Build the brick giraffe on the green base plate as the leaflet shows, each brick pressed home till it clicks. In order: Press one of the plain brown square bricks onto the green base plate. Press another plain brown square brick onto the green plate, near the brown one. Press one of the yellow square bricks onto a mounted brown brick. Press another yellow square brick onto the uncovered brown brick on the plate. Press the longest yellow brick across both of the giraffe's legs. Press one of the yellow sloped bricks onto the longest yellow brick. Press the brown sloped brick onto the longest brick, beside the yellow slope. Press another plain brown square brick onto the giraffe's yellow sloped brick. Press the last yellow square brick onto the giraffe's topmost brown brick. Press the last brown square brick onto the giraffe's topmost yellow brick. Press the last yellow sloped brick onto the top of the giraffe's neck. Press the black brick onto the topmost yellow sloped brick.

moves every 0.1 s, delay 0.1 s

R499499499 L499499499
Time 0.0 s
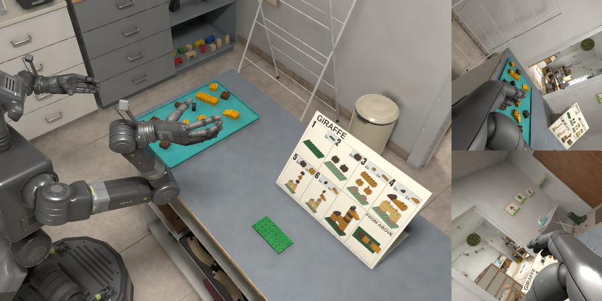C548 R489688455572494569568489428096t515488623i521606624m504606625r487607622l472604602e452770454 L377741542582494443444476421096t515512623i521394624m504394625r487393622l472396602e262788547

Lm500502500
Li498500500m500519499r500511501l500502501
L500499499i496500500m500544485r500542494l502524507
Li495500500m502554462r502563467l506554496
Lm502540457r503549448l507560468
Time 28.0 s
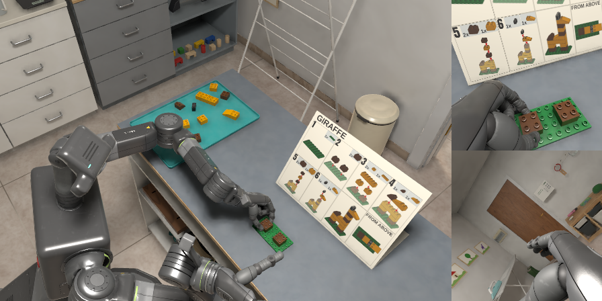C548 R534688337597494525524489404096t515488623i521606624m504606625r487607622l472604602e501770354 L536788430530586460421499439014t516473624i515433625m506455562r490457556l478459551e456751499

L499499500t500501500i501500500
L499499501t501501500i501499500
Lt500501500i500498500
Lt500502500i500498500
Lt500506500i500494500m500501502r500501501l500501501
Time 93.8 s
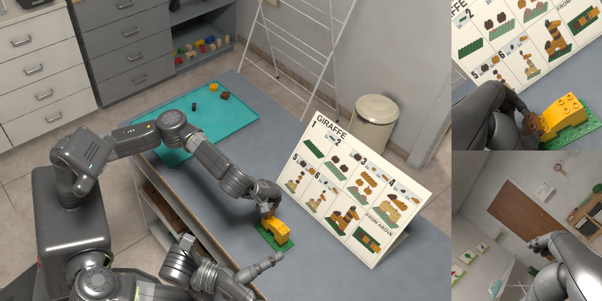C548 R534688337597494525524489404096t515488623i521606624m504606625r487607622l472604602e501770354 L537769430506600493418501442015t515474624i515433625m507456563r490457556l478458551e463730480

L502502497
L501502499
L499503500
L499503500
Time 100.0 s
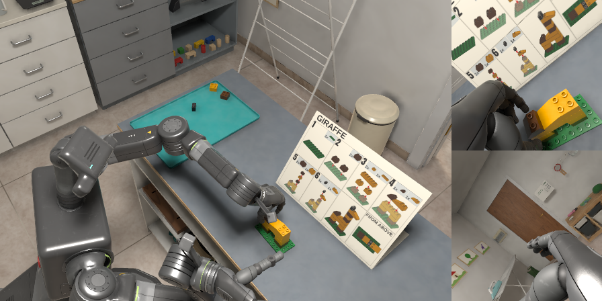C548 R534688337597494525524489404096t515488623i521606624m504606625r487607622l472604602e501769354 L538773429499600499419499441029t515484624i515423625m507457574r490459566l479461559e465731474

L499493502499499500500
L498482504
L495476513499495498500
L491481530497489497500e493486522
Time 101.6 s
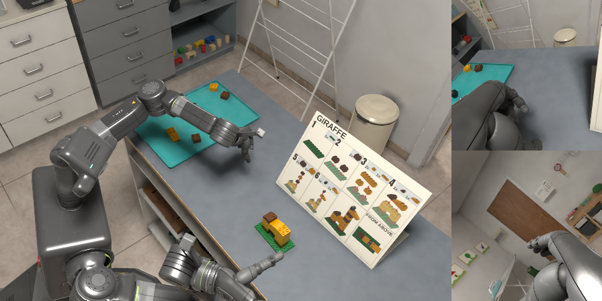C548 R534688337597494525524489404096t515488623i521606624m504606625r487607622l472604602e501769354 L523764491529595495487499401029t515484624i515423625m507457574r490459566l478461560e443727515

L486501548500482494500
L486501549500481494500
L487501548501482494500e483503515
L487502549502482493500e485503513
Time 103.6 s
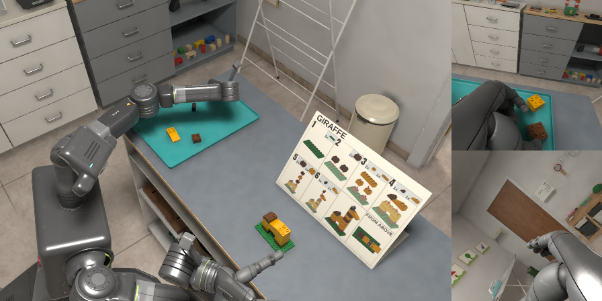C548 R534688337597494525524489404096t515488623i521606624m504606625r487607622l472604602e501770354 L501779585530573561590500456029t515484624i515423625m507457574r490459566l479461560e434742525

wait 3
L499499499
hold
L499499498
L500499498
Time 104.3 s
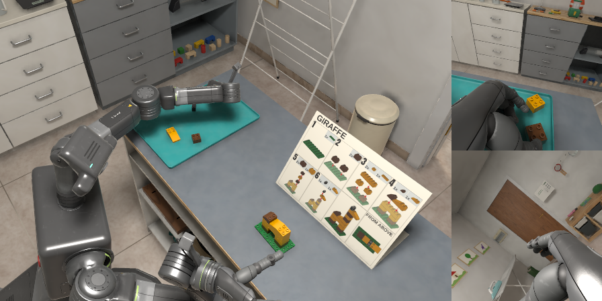C548 R533688337597494525524489404096t515488623i521606624m504606625r487607622l472604602e501770354 L501779585529573562590500457029t515484624i515423625m507457574r490459566l479461560e434743525

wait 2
L499498499
hold
L499499500
L502505504
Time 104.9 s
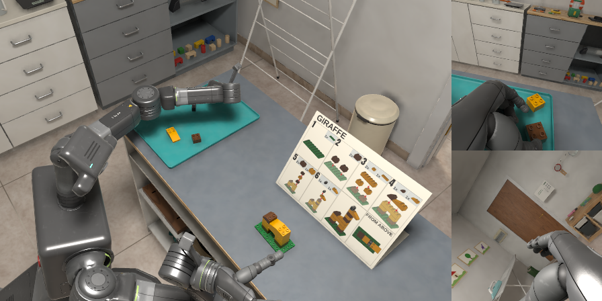C548 R533688337597494525524489404096t515488623i521606624m504606625r487607622l472604602e501770354 L501779585530573562590500457029t515484624i515423625m507457574r490459566l479461560e434743525

L505512507
L505515507
L503514505500501500500
L501511502
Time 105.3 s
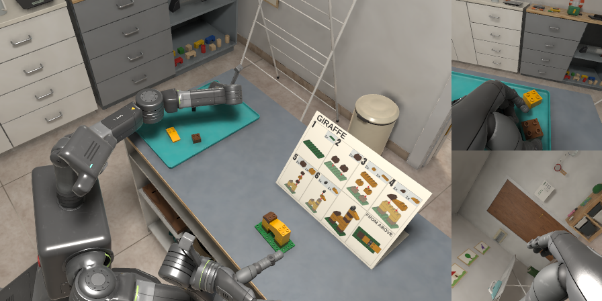C548 R534688337597494525524489404096t515488623i521606624m504606625r487607622l472604602e501770354 L503784588529573562590500457029t515484624i515423625m507457574r490459566l479461560e438746521

L499509501
L499505499
hold
hold
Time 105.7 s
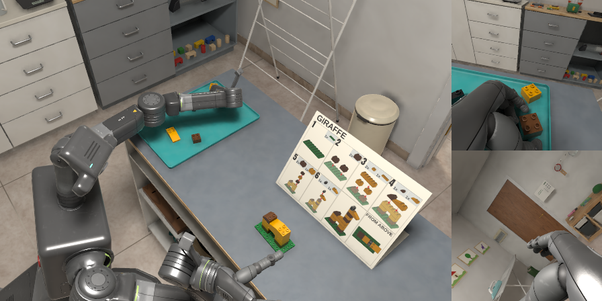C548 R533688337597494525524489404096t515488623i521606624m504606625r487607622l472604602e501770354 L503788588530573561590500456029t515484624i515423625m507457574r490459566l479461560e439748521

hold
hold
hold
L498498500
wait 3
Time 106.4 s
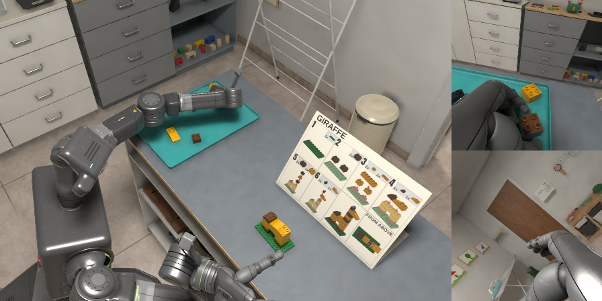C548 R533688337597494525524489404096t515488623i521606624m504606625r487607622l472604602e501770354 L503788588530573561590500456029t515484624i515423625m507457574r490459566l479461560e438747521

Lt500495500i500505500
Lt500490500i500511500
Lt500488500i500511500
Lt500497500i500504499r500500499
Lt501494499i501507498m500500498r500500498l500499498
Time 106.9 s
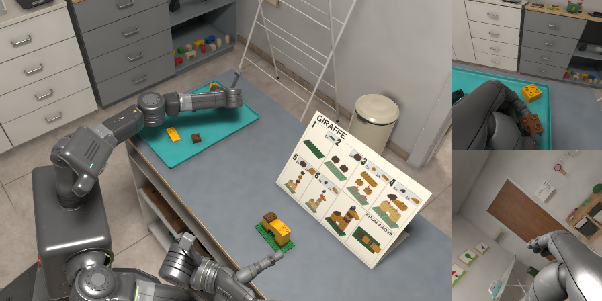C548 R533688337597494525524489404096t515488623i521606624m504606625r487607622l472604602e501770354 L503788588530573561590500456016t515476624i515432626m507457574r490459566l479461560e438747521

Lt501488497i502513496m500500497r500500497l501500497
L499492498t501487497m500500497r500500497l501499497
L499480496500502500500t501486497i502513497m500500497r500500497l501499497
L501470488500507500500m500500497r500500497
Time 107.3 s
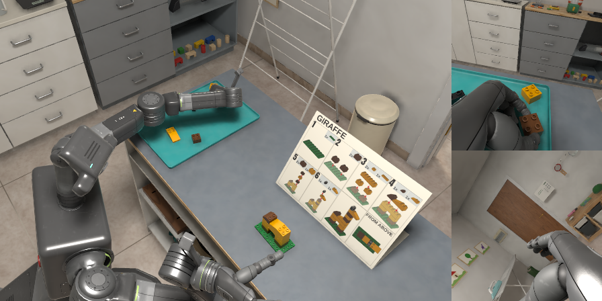C548 R534688337597494525524489404096t515488623i521606624m504606625r487607622l472604602e501770354 L503785588530573561589500455015t515475624i515433625m507457570r490459563l479460556e437746522

L505469472500513500500m500500497r500500497l500500498e479482517
L508474458500516500500m500500497r500500497l500500498e478484515
L510478449500518500500e482488512
L511483448500519500500m500500497r500499497l500499498e487493508
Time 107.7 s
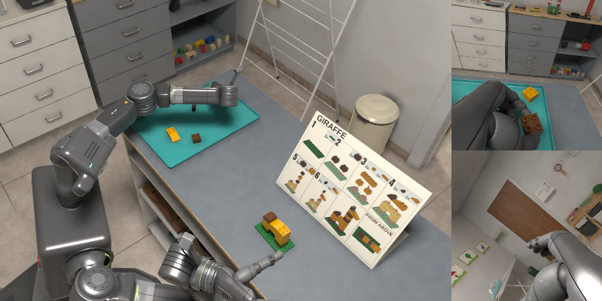C548 R533688337597494525524489404096t515488623i521606624m504606625r487607622l472604602e501770354 L507774573543573554578500438015t515475624i515433625m507457567r490459559l479460553e428740529

L512487447499519500500e492494505
L513487447499519500500e496494502
L512489447500518500500m500499498r500499498l500499499e499496500
L512489447500518500500e503496498
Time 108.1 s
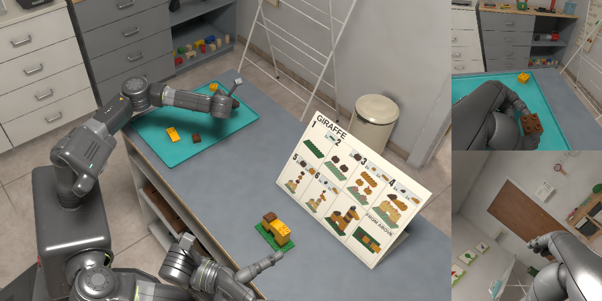C548 R534688337597494525524489404096t515488623i521606624m504606625r487607622l472604602e501770354 L513769548556573539556500417015t515475624i515433625m507456564r490458556l478458551e426737530

L512491446500519500500e505497497
L512492447500519500500e506496496
L513492447499519500500e507496495
L512493447499519500500e509496494
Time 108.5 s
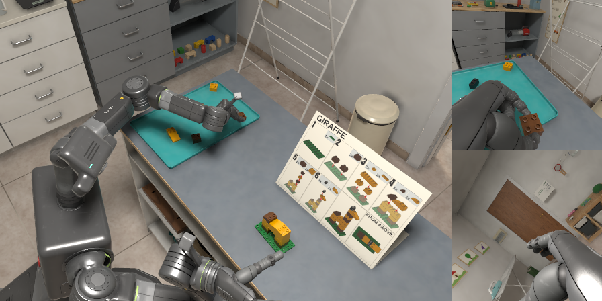C548 R534688337597494525524489404096t515488623i521606624m504606625r487607622l472604602e501770354 L518766528564573524535500406015t515475624i515433625m507456563r490458556l478458551e428735529

L512493447500519500500e511497493
L513493447500519500500e513497491
L514493447500519500500e514498490
L513494447500519500500e514497489
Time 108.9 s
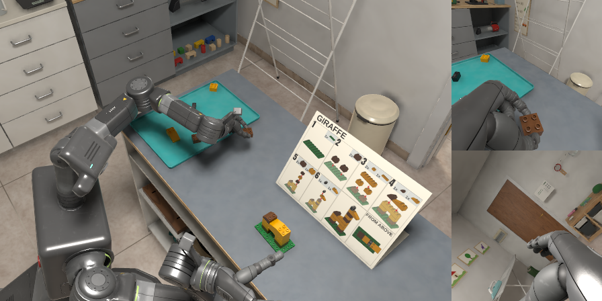C548 R534688337597494525524489404096t515488623i521606624m504606625r487607622l472604602e501770354 L524764505568573506509500400015t515475624i515433625m507456563r490458556l478458551e433734525

L512496447500518500500e515498488
L513495447499518500500e515498487
L513496447499519500500e516499486
L513496448500519499500e516499485
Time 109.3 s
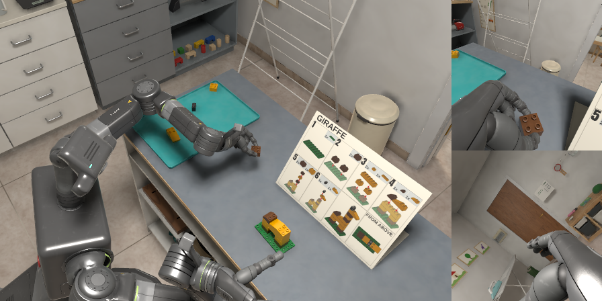C548 R534688337597494525524489404096t515488623i521606624m504606625r487607622l472604602e501770354 L531762480566573486480500402015t515475624i515433625m507456563r490458556l478458551e439733520

L513497448500519499500e517499483
L514496447500519500500e517499482
L513497448500519500500e517500481
L513498447500519500500e517501480
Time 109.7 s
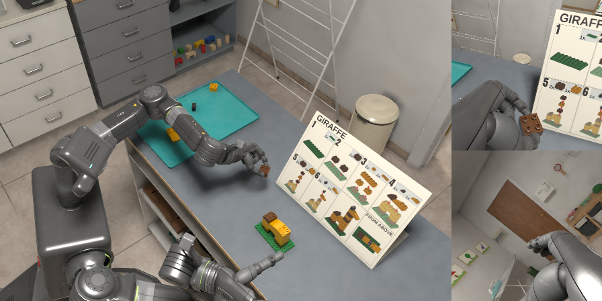C548 R534688337597494525524489404096t515488623i521606624m504606625r487607622l472604602e501770354 L536761460561574471457500410015t515475624i515433625m507456563r490458556l478458551e447732512

L514498447499518500500e517502479
L514498447499518500500e517503477
L514499447500519499500e516503476
L513500449500519499500t502486497m500499500r500499500e515504476
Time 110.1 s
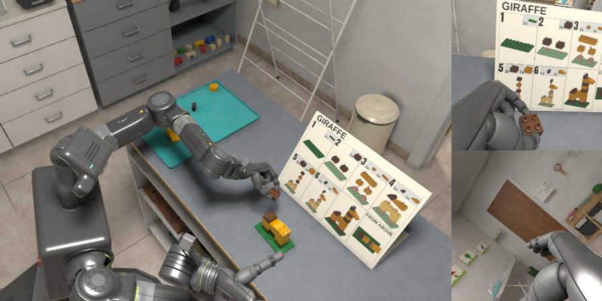C548 R534688337597494525524489404096t515488623i521606624m504606625r487607622l472604602e501770354 L542761437551574456435500424015t515475624i515433625m507456563r490458556l478458551e454733503

L513503450500518499500e515505474
L512505456499516500500e513506476
L508506469499512500500
L504506482500507499500
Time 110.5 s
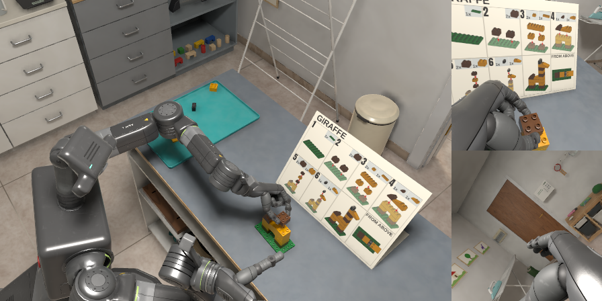C548 R534688337597494525524490404096t515488623i521606624m504606625r487607622l472604602e501770354 L547764419540573445420499441015t515474624i515433625m507455563r490457556l478458551e459735493

L501502493500503499500
hold
hold
hold
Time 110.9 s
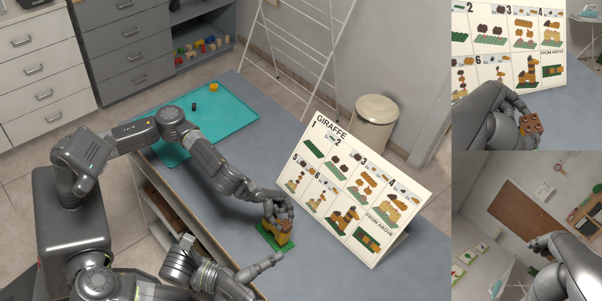C548 R534688337597494525524489404096t515488623i521606624m504606625r487607622l472604602e501770354 L547765417539573444418500443015t515474624i515433625m507455563r490457556l478458551e460736492

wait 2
L499499502
hold
L498499502
L498499501
hold
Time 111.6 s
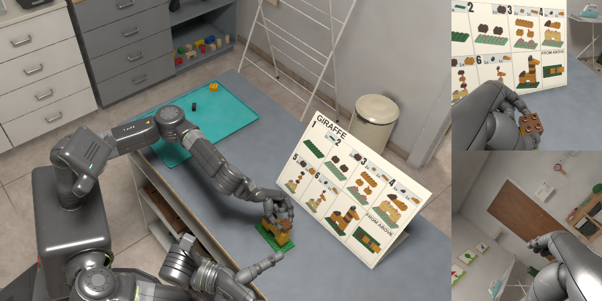C548 R534688337597494525524489404096t515488623i521606624m504606625r487607622l472604602e501770354 L547765417539573444418500443015t515474624i515433625m507455563r490457556l478458551e459736492

hold
L499502500500501501500
L498505499499502501500
L498506499499502501500
L499505500
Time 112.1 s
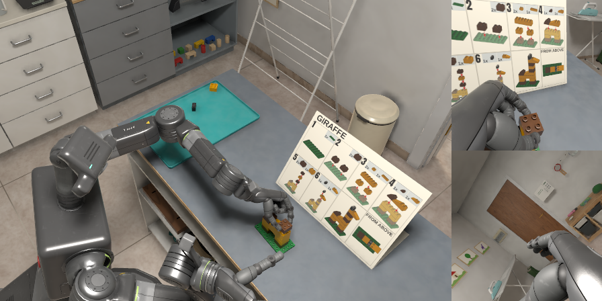C548 R534688337597494525524490404096t515488623i521606624m504606625r487607622l472604602e501770354 L547766417537573443417499444015t515474624i515433625m507455563r490457556l478458551e459737493

L499503501
L498503500
hold
hold
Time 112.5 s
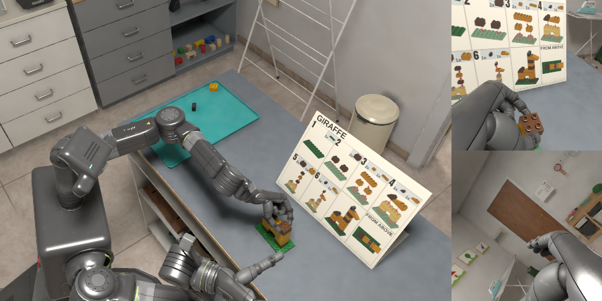C548 R534688337597494525524489404096t515488623i521606624m504606625r487607622l472604602e501770354 L547768417537573443417499445015t516474624i516433625m507455563r490457556l478458551e459738493

L499503500t501484495i502516495
L499505500t501475491i503525491
L499507500t502473490i504526490
L499509501i504527490
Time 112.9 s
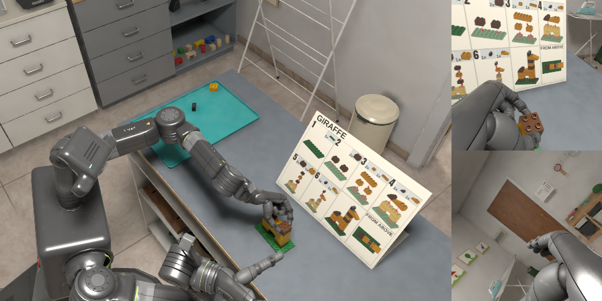C548 R533688337597494525524489404096t515488623i521606624m504606625r487607622l472604602e501770354 L547768417537573443417499445014t516473624i515433625m507455563r490457556l478458551e459739493

L499510501t501473491
L499510500
L499511500
L499510500
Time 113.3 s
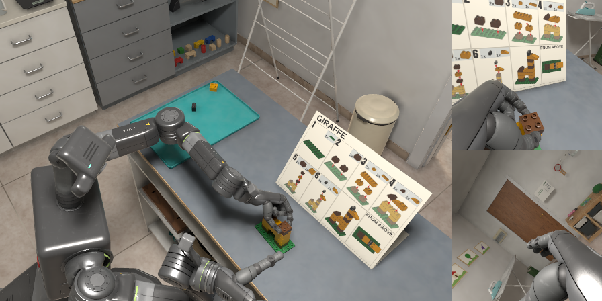C548 R533688337597494525524489404096t515488623i521606624m504606625r487607622l472604602e501770354 L547769417538572442417499445014t517473624i515433625m507455563r490457556l478458551e459740493

L499507500
L499505500
Lt499473490
L499505500
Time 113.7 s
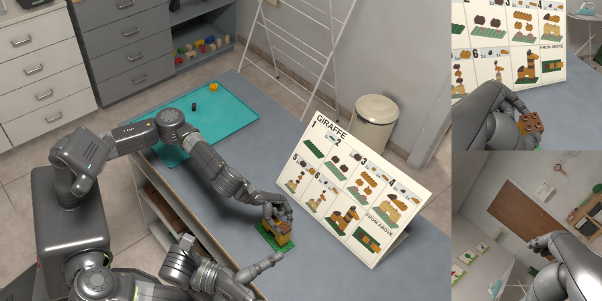C548 R534688337597494525524490404096t515488623i521606624m504606625r487607622l472604602e501770354 L547769417537573442417499445014t517473624i515433625m507455563r490457556l478458551e459740493

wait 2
L499502501t499486496i502514496
L499499501t501500500i500501500
L499499500t500501500i500499500
L498499500t500501500i500498500e500496499
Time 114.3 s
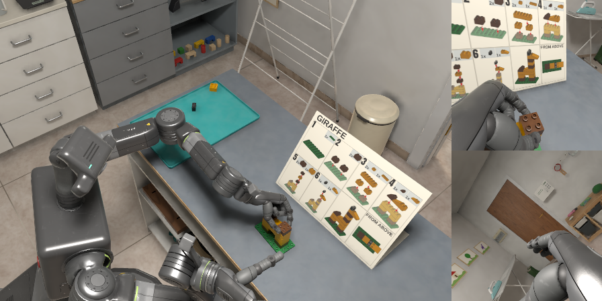C548 R534688337597494525524490404096t515488623i521606624m504606625r487607622l472604602e501770354 L547769417537573443417499445017t517475624i515432625m507455563r490457556l478458551e460739493

Lt500501500i500498500
Lt500502500i500498500
Lt499507500i500492500m500501504r500502503l501502502
Lm500502507r500503504l500501503
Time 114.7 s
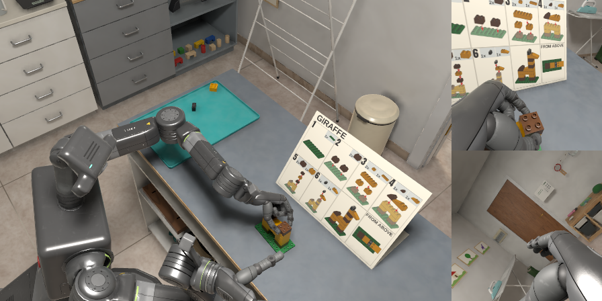C548 R534688337597494525524489404096t515488623i521606624m504606625r487607622l472604602e501770354 L547769417537573443417498445020t517477624i515429625m507455563r490457556l478458551e459738493

Lt499505500i501495500m500502507r500502506l500502506
L499495502m499500506l500500504
L498484504t499501500m499500504l500500502
L494476511500498500500m500500503r500500502l501500502
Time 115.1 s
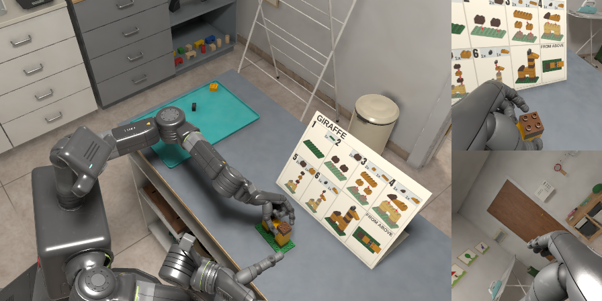C548 R534688337597494525524489404096t515488623i521606624m504606625r487607622l472604602e501770354 L547768417537573443417498445028t516483624i515423625m506457572r490460562l478460557e459737493

L485479528500496500500r500500502l500500502
L477488545500494500500r500500502e480492536
L474494554500493499500r500500502l500500501e474496543
L475496554500493500500e472499540
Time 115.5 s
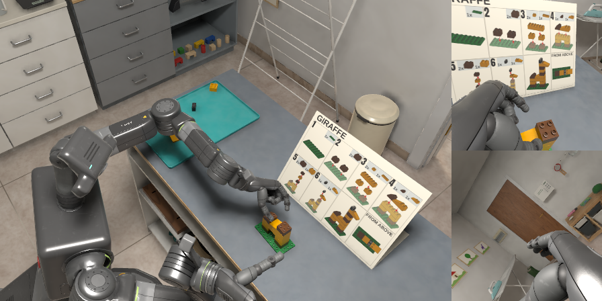C548 R534688337597494525524489404096t515488623i521606624m504606625r487607622l472604602e501770354 L541761430541573445421499439029t515483624i515423625m506457574r490460565l478460559e452734506

L475498554500493500500l501501501e469500538
L476497553500494500500
L476499553500494500500
L477500553500493500500
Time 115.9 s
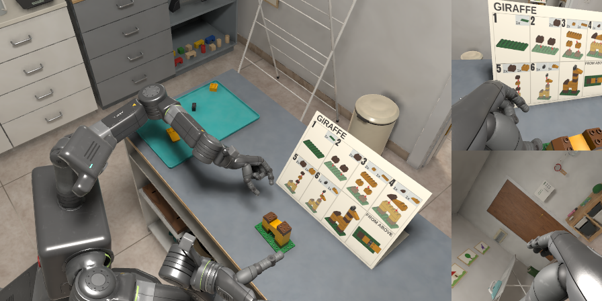C548 R533688337597494525524489404096t515488623i521606624m504606625r487607622l472604602e501770354 L531760452546573450427499432029t515483624i515423625m506457574r490460566l479461560e438735521

L477500555500493500500e462503529
L478500554500494500500e460500526
L478499554500493500500e458500524
L478499554500493500500
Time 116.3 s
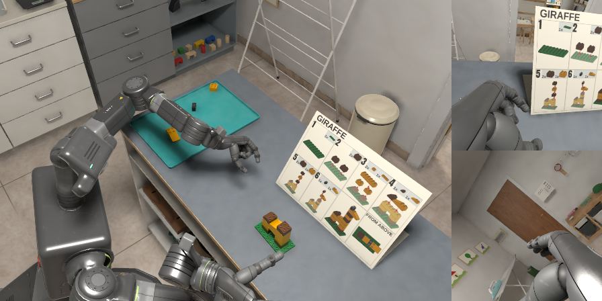C548 R534688337597494525524489404096t515488623i521606624m504606625r487607622l472604602e501769354 L522760475551573454434499425029t515483624i515423625m506457574r490460566l479461560e421736533

L479501553500493501500
L480501554500493501500
L480501554501493500500
L480501555501493500500e461502510
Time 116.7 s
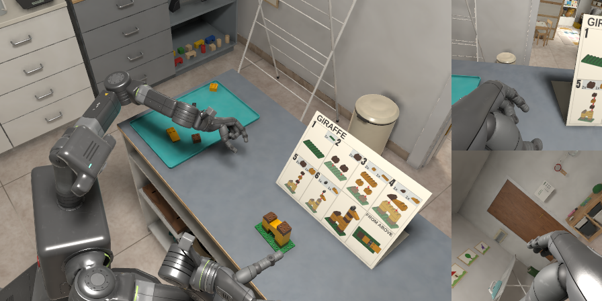C548 R533688337597494525524489404096t515488623i521606624m504606625r487607622l472604602e501770354 L514761497555573460442499419029t515483624i515423625m506457574r490460566l479461560e404738539

L481502555500493500500e464501507
L481502554500493500500e466502505
L482502554500493500500e469502503
L482502555501493500500
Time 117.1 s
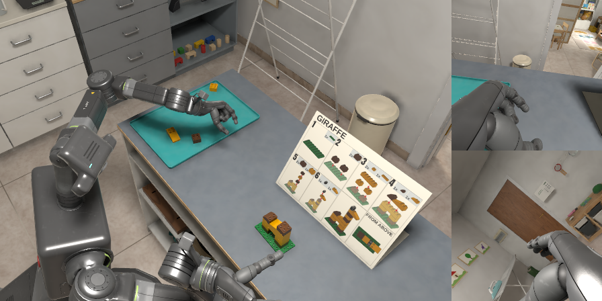C548 R533688337597494525524489404096t515488623i521606624m504606625r487607622l472604602e501770354 L505762523559573466451499413029t515483624i515423625m506457574r490460566l479461560e390739541

L483503554501493499500
L483504555500493500500
L484504554500493500500
L484504555500493500500
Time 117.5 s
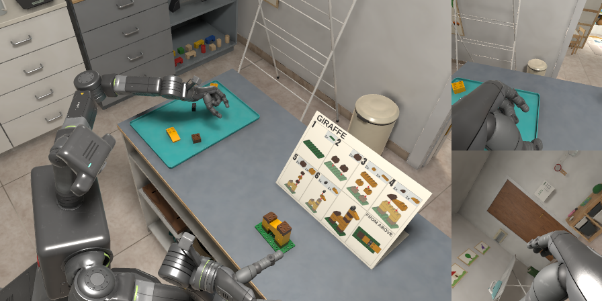C548 R533688337597494525524489404096t515488623i521606624m504606625r487607622l472604602e501770354 L500764544562573471459499409029t515483624i515423625m506457574r490460566l479461560e380740541

L485505555501493500500
L485505554501493500500
L486506554500493500500
L486507555500493500500
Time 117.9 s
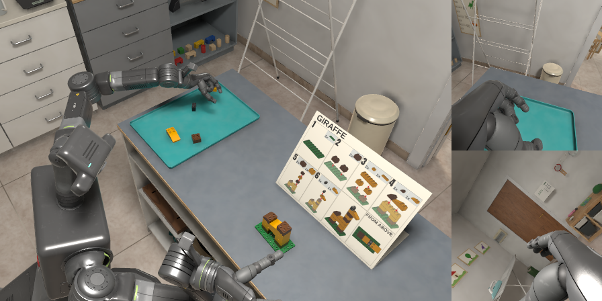C548 R533688337597494525524489404096t515488623i521606624m504606625r487607622l472604602e501770354 L494767567564573478467500405029t515483624i515423625m506457574r490460566l479461560e377741541

L487508555501493499500e504499501
L487511553501493499500
L488513552501492500500
L489516547500493500500
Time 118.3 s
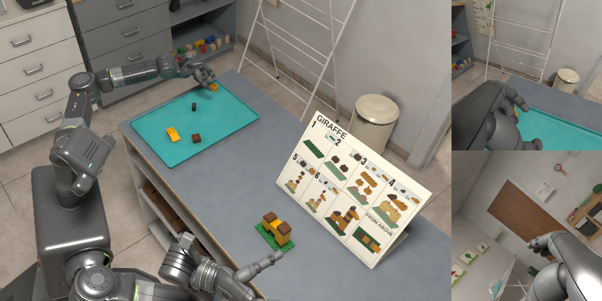C548 R533688337597494525524489404096t515488623i521606624m504606625r487607622l472604602e501770354 L488771590567573484477500403029t515483624i515423625m506457574r490460566l479461560e379742541

L492519534500494500500
L495518520501496500500
L498510508501498500500
hold
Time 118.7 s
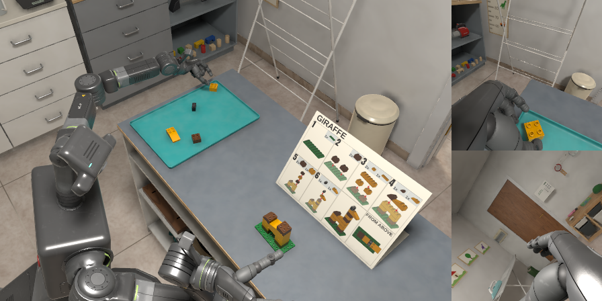C548 R533688337597494525524489404096t515488623i521606624m504606625r487607622l472604602e501770354 L486779603567573489483500401029t515483624i515423625m506457574r490460566l479461560e382744541

hold
hold
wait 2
L500498498
L501498497
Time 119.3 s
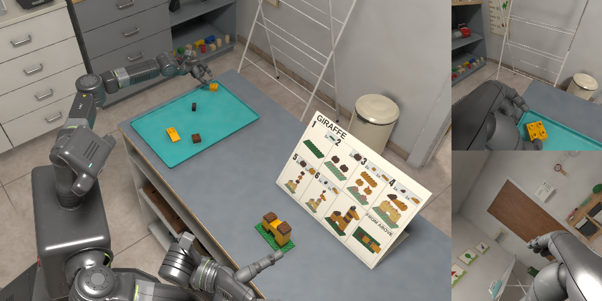C548 R533688337597494525524489404096t515488623i521606624m504606625r487607622l472604602e501770354 L486779603567573489484500401029t515483624i515423625m506457574r490460566l479461560e382744541

L501498497
L500498497
hold
hold
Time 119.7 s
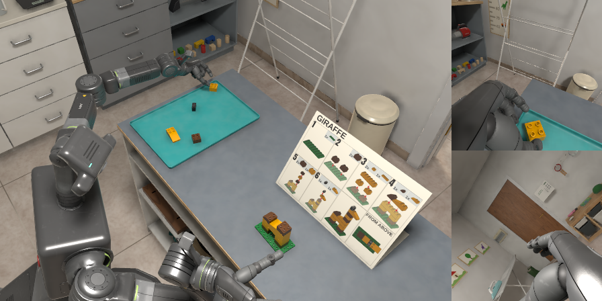C548 R533688337597494525524489404096t515488623i521606624m504606625r487607622l472604602e501770354 L486779603567573489484500401029t515483624i515423625m506457574r490460566l479461560e382744541

hold
L505505499
L510513499
L511516498
L506514499
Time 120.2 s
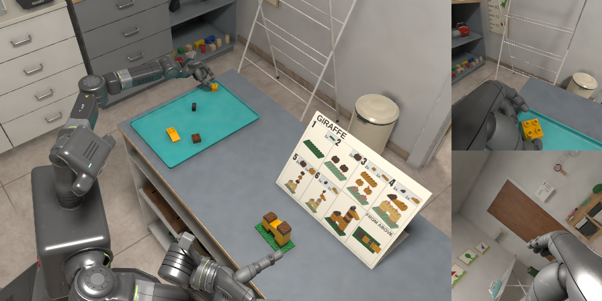C548 R533688337597494525524489404096t515488623i521606624m504606625r487607622l472604602e501770354 L489784603567573489484500401029t515483624i515423625m506457574r490460566l479461560e386745541

L502511499
L500508499
L499504499
hold
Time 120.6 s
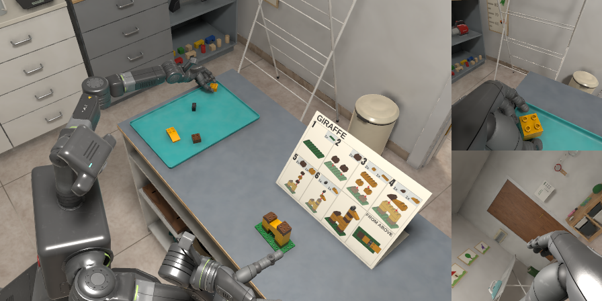C548 R533688337597494525524489404096t515488623i521606624m504606625r487607622l472604602e501770354 L490788603567573489484500401029t515483624i515423625m506457574r490460566l479461560e387746541

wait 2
Lt500495500i500505500
Lt500489500i500511500
Lt500489500i500512500
Lt500497500i500503500
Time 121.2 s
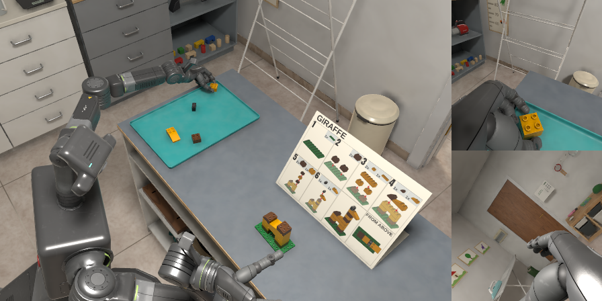C548 R533688337597494525524489404096t515488623i521606624m504606625r487607622l472604602e501770354 L490788603567573489484500401018t515476624i515430625m507457574r490460566l479461560e387746541

Lt501493498i501507498m500500498r500500498l500500498
Lt501488497i501512497m500500497r500500497
L500491498500501500500t501487497i501512497m500500497l501500497
L501478495t501487497i502513497m500500497r500500497
L504468485500503500500t501486497m500500497r500500497l501499497e495489500
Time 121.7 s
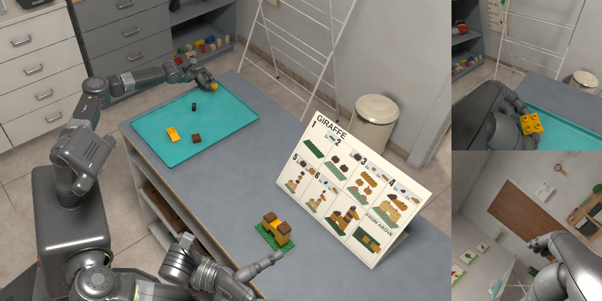C548 R533688337597494525524489404096t515488623i521606624m504606625r487607622l472604602e501770354 L490786603567573488483500401015t515474624i515432625m507457571r490460563l479461557e386746541

L509466468500505500500m500500497r500500497
L513471455500506500500i501513496m500500497r500500497l500500498
L515476449500507500500i501514496m500500497r500500497l500500498
L515481447500507500500
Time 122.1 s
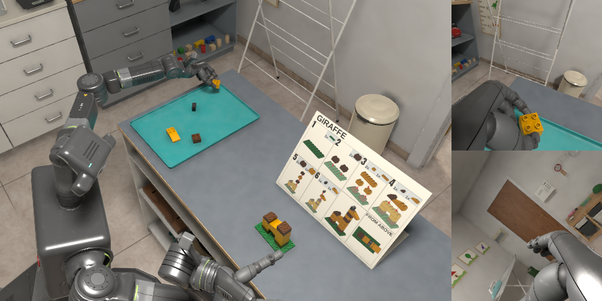C548 R533688337597494525524489404096t515488623i521606624m504606625r487607622l472604602e501770354 L495773586566573483476500403014t515474624i515432625m507457566r491460559l479460554e383742541

L516483445500507500500m500500497r499499498l500499498
L517486444500507500500
L517487444500507500500e507495500
L517488444500507500500m500499499r500499499l500499499e510494500
